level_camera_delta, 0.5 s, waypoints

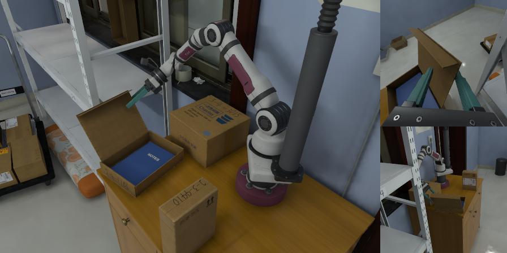R -235 596 969, -75 56 -37, -21 33 92, 50. Camera 768, 0 59 81, 100 0 0

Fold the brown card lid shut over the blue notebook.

R546496468535478514500
